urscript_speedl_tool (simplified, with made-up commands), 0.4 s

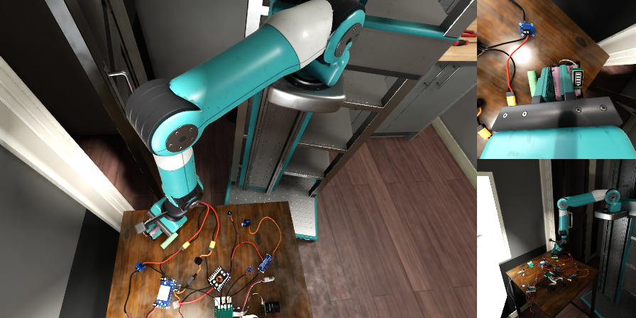R -198 740 196, -56 77 -31, -73 -28 62, 15. Camera 1462, 6 85 53, 100 -7 0

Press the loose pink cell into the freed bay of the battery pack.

speedl(in_tool([0.000, 0.000, 0.000, 0.00, 0.00, 0.00]), a=5)
rq_move(173)
